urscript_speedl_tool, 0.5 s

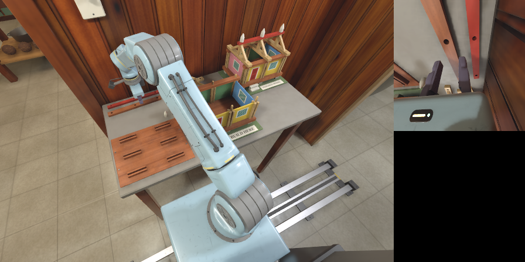R -276 576 613, 1 100 -1, -44 1 90, 33. Base. Camera 611, 0 81 58, 100 0 0

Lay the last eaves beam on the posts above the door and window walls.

speedl(in_tool([-0.003, -0.003, 0.044, -0.01, 0.02, 0.00]), a=5)
rq_move(149)
set_base([0.000, 0.000, 0.000])
